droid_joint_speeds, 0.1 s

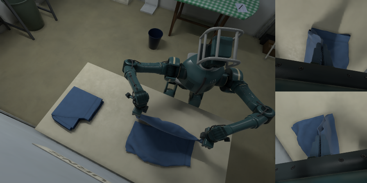R joints 131 63 -106 91 108 -110 131, 427 -380 1039, 1 -1 -100, -98 22 -1, 3. L joints 113 17 -101 80 -69 89 -41, 494 46 945, 1 0 -100, 98 -21 1, 4. Torso joints 260. Base. Camera 751 -361 1915, -47 -6 -88, -20 98 4

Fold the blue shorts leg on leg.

[-0.30, -0.21, -0.02, -0.44, -0.16, 0.27, -0.29, 1.00, -0.14, -0.14, -0.03, -0.33, -0.12, -0.08, -0.19, 0.94, 0.000, 0.000, 0.000, 0.00]
